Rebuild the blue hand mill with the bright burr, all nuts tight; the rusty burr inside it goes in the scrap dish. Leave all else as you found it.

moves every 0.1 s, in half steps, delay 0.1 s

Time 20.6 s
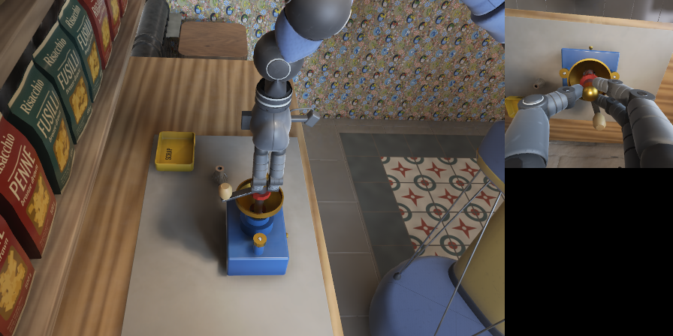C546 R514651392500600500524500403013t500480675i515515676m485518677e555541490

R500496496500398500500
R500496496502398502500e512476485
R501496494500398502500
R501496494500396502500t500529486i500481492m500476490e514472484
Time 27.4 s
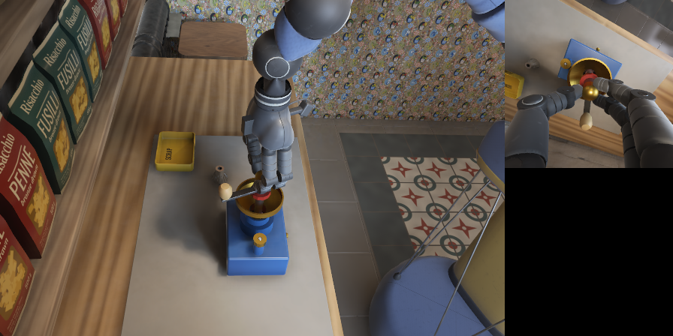C546 R514650392500600499550500413014t500480674i515516676m485517677e556540490

R501496494502398500500e514474482
R500496496500398500500
R502496496500396502500t500534482m500475489e516474484
R502496496500396502500
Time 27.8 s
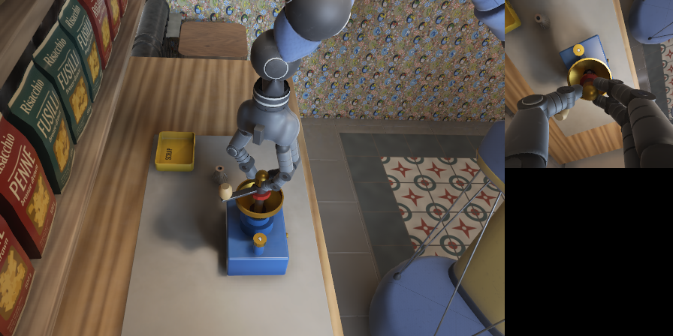C546 R514650391501600500595499469014t500480674i515516676m485517677e559535487

R503496494500396502500e517472480
R503496494500394502500
R505496495500394502500t500532483i500475488m500475489
R504498497500396502500e517474480
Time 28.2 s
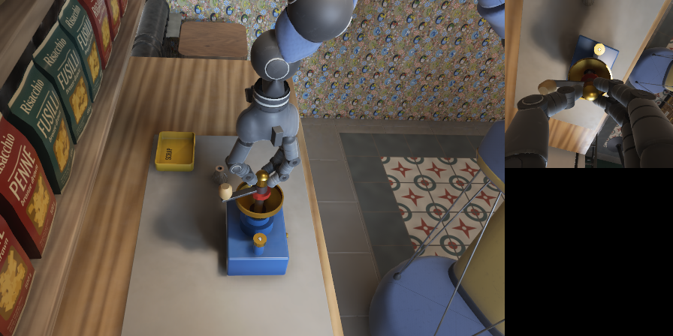C546 R514650391500600500586500551014t500480675i515516676m485517677e564527483

R504498497500396502500t500531484i500476489m500476489
R504496497500396502500
R504498497500394500500e521474476
R504498497500394500500
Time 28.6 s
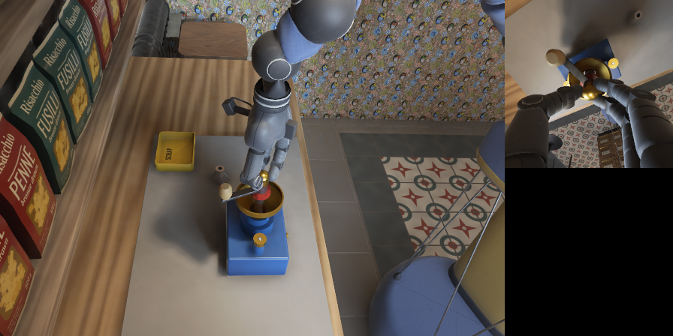C546 R514650391500600500537500593014t500480674i515516676m485517677e567522480

R506496499500396502500
R506498499500396502500
R504498499500398500500e523476477
R504498499500400500500e516484482
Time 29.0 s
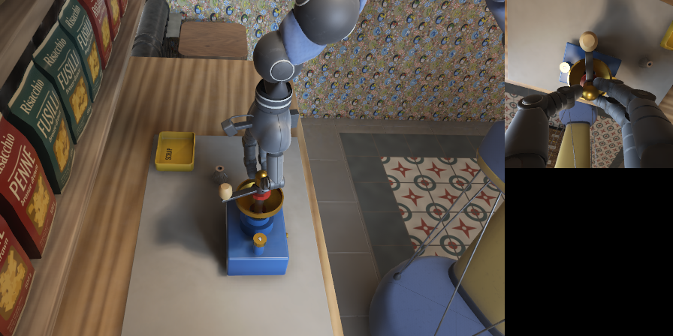C546 R514650390500600501463499593014t500480674i515516676m485517677e573515475

R504498500498400500500e505494495
R504498500498402500500t500528486i500478490m500478491e496502503
R504498500500428500500t500513494i500490496m500490496e489510507
Rt500499500i500500501m500501500e482520512
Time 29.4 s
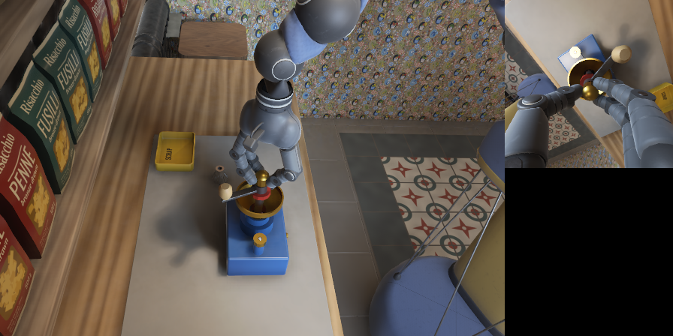C546 R515650391500600500412500547014t500480675i515516676m485517677e576512472

R502498498500524500500t500498500i500501500m500502500e462544534
R502498498498570500500t500498500i500503500m500502500
R500498498498598500500
R502496498500606500500
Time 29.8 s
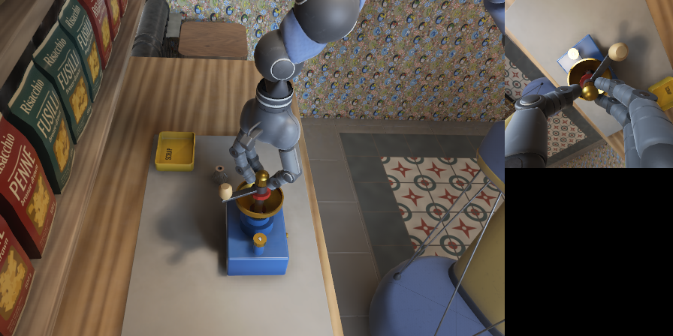C546 R514650391500600500426500567020t500477675i515519677m485520677e571518478

R502496496500606500500
R502496496500604500500
R500498498500604500500t500502500i500499500
R500496498500604500500e474534511
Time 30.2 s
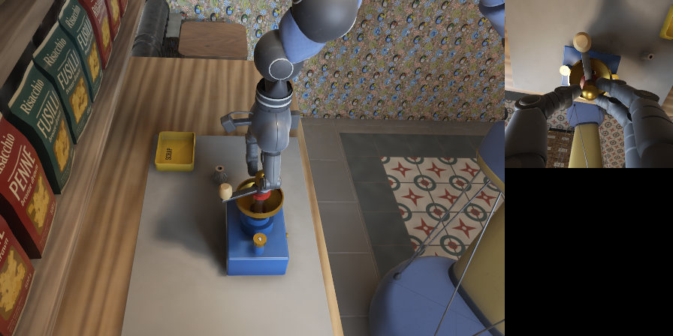C546 R514650390500600500493500600021t500477675i515520677m485521677e565525483

R500498498500604500500
R502496498500604500500e478532511
R502498500500604500500
R502496500500604500500e481530510
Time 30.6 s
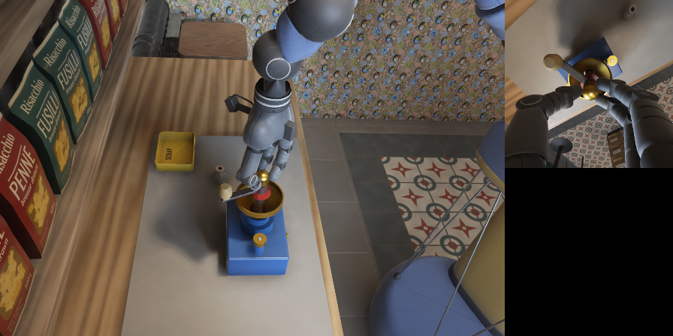C546 R514650391500600500570500572020t500478675i515520677m485521677e560533486

R502498500500604500500i500499499
R502496500500604500500t500501499e483530510
R504498500500604500500
R502496498500602500500t500502499e485528508
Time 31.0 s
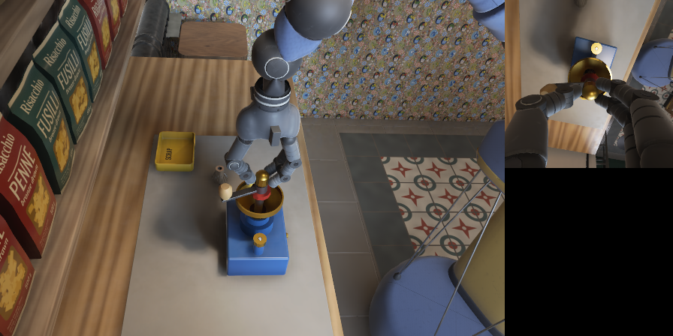C546 R514650391500600500599500514020t500478675i515520676m485521677e557538488

R502496498500600500500
R504496500500600500500e487526506
R504498500500600500500i500498500
R504498500500600500500e487526506
